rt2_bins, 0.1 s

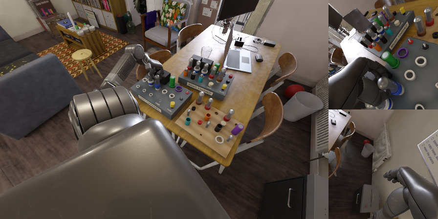R 553 -228 1336, 0 0 -100, 100 0 0, 96, tips 15 -12 123, 21 106 124, 4 106 125, -13 107 122, -28 104 102. L 329 625 901, 0 0 -100, -100 1 0, 22, tips 15 -29 124, 24 -67 125, 7 -66 125, -10 -43 56, -22 -42 51. Base. Head 58 54. Camera 31 63 1451, 31 49 -82, 85 -53 0

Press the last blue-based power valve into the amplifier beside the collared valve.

0 128 128 128 128 128 128 0 128 128 128 128 128 128 128 128 128 128 128 128 128 128 128 128 128 127 128 128 128 237 128 127 128 128 129 128 128 129 128 128 128 128 128 128 128 128 128 128 128 128
